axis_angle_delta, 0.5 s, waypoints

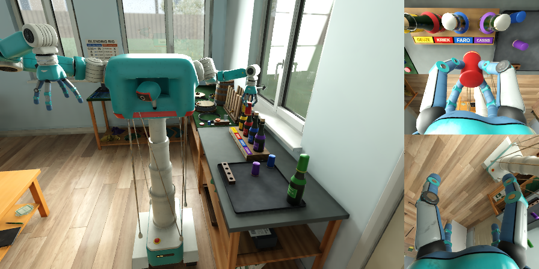R 366 -317 548, 0 0 -100, 0 100 0, 126, tips 0 -73 123, 72 0 123, 0 72 123, -72 0 123. L -97 582 352, -1 0 -100, 70 71 -1, 37, tips 0 25 123, 25 0 123, 0 -25 123, -25 0 123. Base. Camera 1194 75 793, -89 14 -44, 15 99 2

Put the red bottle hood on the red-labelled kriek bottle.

right position: 0.0 0.0 0.0; thumb: 0.0 0.0 0.0; index: 0.0 0.0 0.0; middle: 0.0 0.0 0.0; ring: 0.0 0.0 0.0
left position: -16.1 7.9 1.5; rotation: -0.58 -0.13 0.80 0.5; gripper: 2.2; thumb: 0.0 -0.3 -0.1; index: -0.3 0.0 -0.1; middle: 0.0 0.4 -0.2; ring: 0.4 0.0 -0.1
base: 0.0 0.0 0.0
